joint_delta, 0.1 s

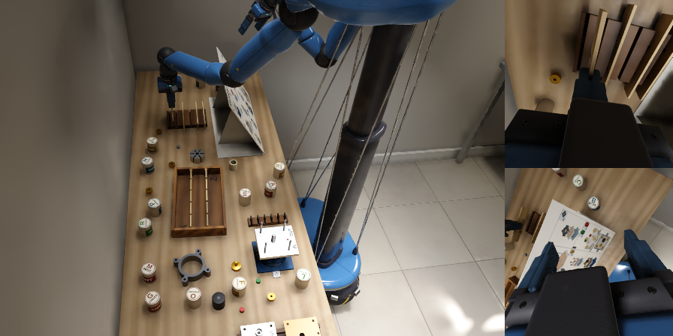R joints -20 14 128 0 -112 20, 510 -59 1199, 47 17 -87, 4 -98 -17, 94. L joints 10 31 57 0 -87 -46, 606 305 944, 1 0 -100, -59 -81 -1, 4. Torso joints 845. Base. Camera -593 1150 2017, 46 -54 -71, -72 -69 5

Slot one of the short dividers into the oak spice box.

R499500500499500500500 L556495510502488504496 B500500500
